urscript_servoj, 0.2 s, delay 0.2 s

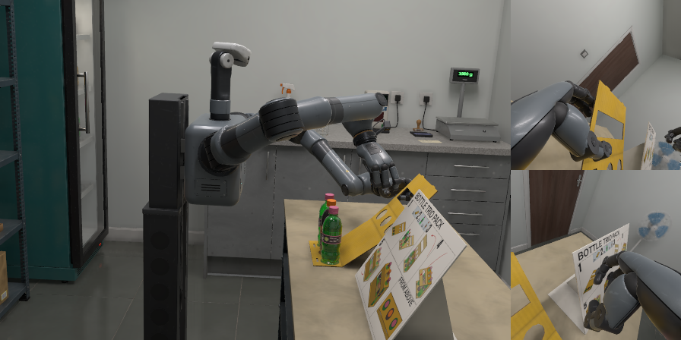R joints 110 79 -91 107 -102 101 -58, 538 -243 251, 20 4 -98, 29 -96 2, 15, tips 17 25 108, 26 68 109, 6 44 75, -13 40 67. L joints 70 60 -91 100 71 32 91, 627 -3 183, -14 -99 -3, -97 15 -18, 57, tips 16 -10 123, 27 -84 125, 6 -83 125, -13 -40 66. Torso joints 615. Base. Camera 251 -1788 663, -4 97 -24, 100 6 4
servoj([1.9266, 1.3714, -1.5894, 1.8711, -1.7841, 1.7606, -1.0153]) # right
rq_move(216) # right
set_thumb([0.017, 0.025, 0.108]) # right
set_index([0.026, 0.068, 0.109]) # right
set_middle([0.006, 0.044, 0.075]) # right
set_ring([-0.013, 0.040, 0.067]) # right
servoj([1.2295, 1.0471, -1.5929, 1.7451, 1.2455, 0.5527, 1.5848]) # left
rq_move(104) # left
set_thumb([0.016, -0.010, 0.123]) # left
set_index([0.027, -0.084, 0.125]) # left
set_middle([0.006, -0.083, 0.125]) # left
set_ring([-0.013, -0.040, 0.066]) # left
set_torso([0.615])
set_base([0.000, 0.000, 0.0000])

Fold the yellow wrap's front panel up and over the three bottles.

servoj([1.9769, 1.5958, -1.6217, 1.8820, -1.7511, 1.8128, -1.3833]) # right
set_ring([-0.013, 0.040, 0.066]) # right
servoj([1.1896, 1.1091, -1.5430, 1.8576, 1.2362, 0.6510, 1.2708]) # left
rq_move(106) # left
set_thumb([0.016, -0.010, 0.124]) # left
set_index([0.027, -0.082, 0.125]) # left
set_base([0.000, 0.000, 0.0003])
